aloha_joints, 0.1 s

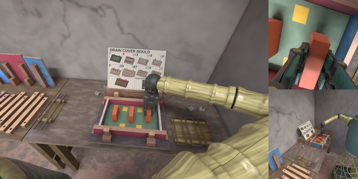R joints 111 84 56 127 -96 -78 61, 524 -440 871, 0 1 -100, -31 -95 0, 28. Torso joints 649. Base. Camera 66 -222 1492, 72 -19 -67, -23 -97 3
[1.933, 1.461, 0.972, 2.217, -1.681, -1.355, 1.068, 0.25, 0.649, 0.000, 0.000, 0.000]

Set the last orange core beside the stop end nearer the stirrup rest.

[1.924, 1.458, 0.963, 2.215, -1.692, -1.340, 1.071, 0.20, 0.649, 0.000, 0.000, 0.000]
